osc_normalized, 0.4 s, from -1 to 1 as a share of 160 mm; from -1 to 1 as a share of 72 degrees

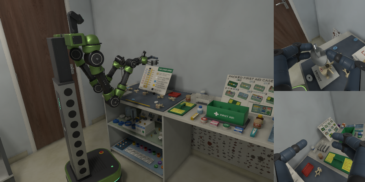R 618 -295 1245, 81 -58 -6, -58 -78 -25, 55, tips 0 -37 135, 12 35 135, -12 36 136. L 554 258 1109, 16 86 -48, 94 -28 -20, 29, tips 0 23 130, 12 -22 130, -12 -26 131. Base. Camera -383 -1523 1507, 50 80 -32, 83 -55 -6

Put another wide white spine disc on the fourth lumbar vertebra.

[0.000, 0.000, 0.000, 0.000, 0.000, 0.000, 0.13, 0.000, 0.000, 0.000, 0.000, 0.000, 0.000, 0.000, 0.000, 0.000, -0.001, 0.000, -0.337, 0.000, 0.000, 0.000, 0.59, 0.000, 0.000, 0.000, 0.000, 0.000, 0.000, 0.000, 0.000, 0.000, 0.000, 0.000, 0.000]
